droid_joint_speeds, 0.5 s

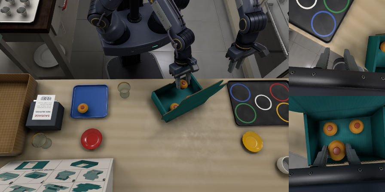R joints -65 50 -42 90 6 38 19, 513 61 99, 40 6 -92, 16 -99 1, 41. L joints 0 20 -1 89 -25 57 15, 531 291 153, 26 4 -97, 14 -99 0, 34. Torso joints 480. Base. Camera 834 -274 875, -37 17 -91, 32 94 5

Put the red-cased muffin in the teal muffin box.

[0.10, 0.27, 0.10, -0.02, 0.11, -0.26, 0.01, 0.65, 0.00, 0.00, 0.00, 0.00, 0.00, 0.00, 0.00, 0.70, 0.000, 0.000, 0.000, 0.000]
